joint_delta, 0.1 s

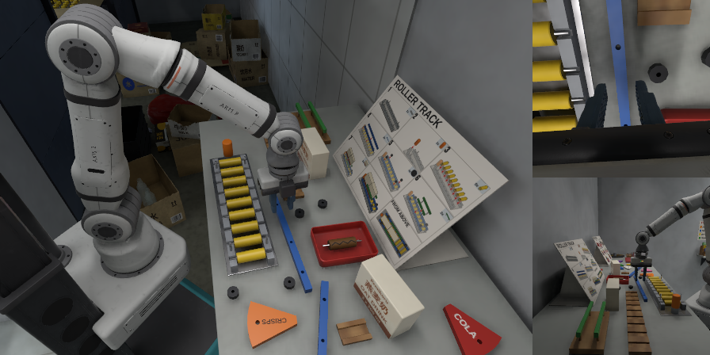R joints 50 8 120 0 52 82, 323 -309 58, 0 0 -100, 75 -66 0, 32. Torso joints 360. Base. Camera -152 -588 683, 60 41 -69, 56 -83 -1

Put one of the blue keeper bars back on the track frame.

R500505505500490499500 B500500500
